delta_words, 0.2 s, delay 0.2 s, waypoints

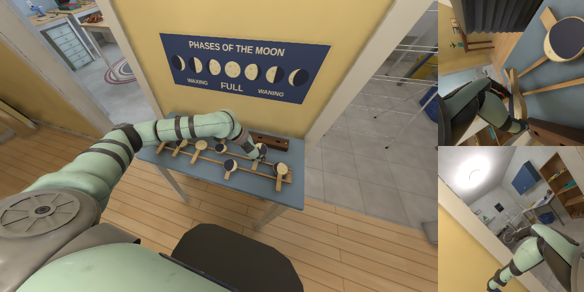R 352 30 240, -29 5 96, 96 3 29, 81, tips 13 -10 103, 18 89 104, 3 90 105. L 131 464 311, 59 65 48, -41 -26 87, 34, tips 13 -6 105, 13 -69 105, 5 -37 54. Base. Head 20 46. Camera 1347, -4 81 59, 100 5 0

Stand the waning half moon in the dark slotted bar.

R right 0 tipaway 0 L right 4 up 30 away 25 tipaway 26 ccw 1 tipright 10 close 15t500488499i501511499m500500499 B501500500 E499498
